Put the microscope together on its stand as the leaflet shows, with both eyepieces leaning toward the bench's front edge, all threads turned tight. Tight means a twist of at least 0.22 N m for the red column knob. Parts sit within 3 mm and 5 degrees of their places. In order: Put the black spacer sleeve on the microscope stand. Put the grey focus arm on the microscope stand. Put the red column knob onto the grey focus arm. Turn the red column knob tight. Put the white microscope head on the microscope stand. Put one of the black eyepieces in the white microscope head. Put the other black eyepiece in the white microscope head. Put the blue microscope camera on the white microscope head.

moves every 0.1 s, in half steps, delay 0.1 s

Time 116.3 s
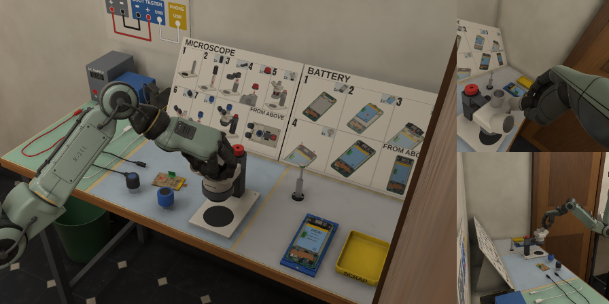C536 R495660450528595517593478471028t519533648i531579650m509580650r486552567e394660398

R502504504502500501500
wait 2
Rt503526492i498486496m499486495
R500500500t501509498i499495499m500495499
Rt500499500i500501500m500501500
R500500500
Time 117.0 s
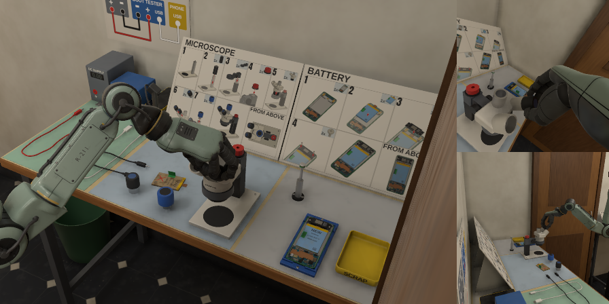C536 R495661450527595518593479471029t519532648i531580650m508581650r486552567e394660399

Ri500501500
R498498499t500500499i500501500m500501500
R494486488t500498500i500503500m500503500
R489474477t500493500i499507500m500507500r500498503
R481466472500498500500t500490500i499510500m500510499r500497507
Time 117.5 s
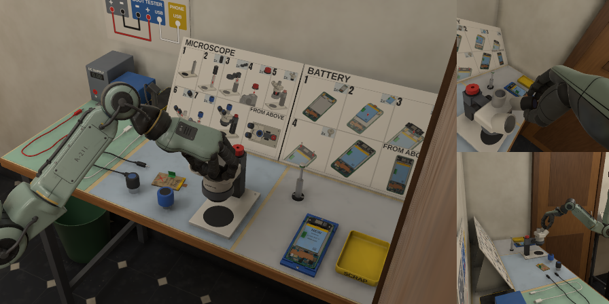C536 R495660449527595518593479471034t519530648i532582650m509583650r486552567e394660398

R475464473499496502500t500489500i499511500m500510500r500497508
R469470485496492502500i500508500r500498507
R462478502493486503500i500504500r500500505
R454490519489478505500r500500504
R451498531487472505500
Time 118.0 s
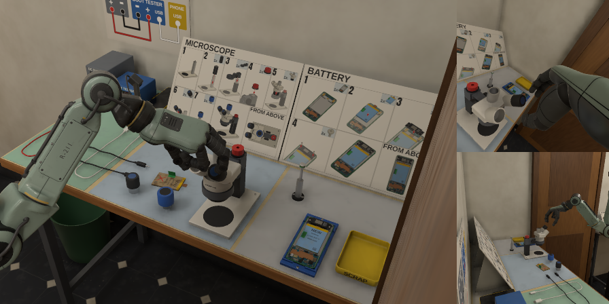C536 R487651445525595517595479478058t519518648i531595650m509595650r487548577e392660397

R454504536487468505500
R460508535487468505500
R464510536485468504500
R464512536485468504500
R466516537486468502500
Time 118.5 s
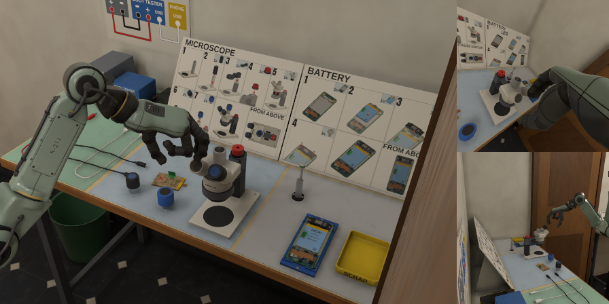C536 R474653454518598510598481509059t519517648i531595650m509595650r487548579e390660396

R466518537486468502500
R466520534484468501500
R468522534486468500500
R470524535487468498500
R470526535487468498500
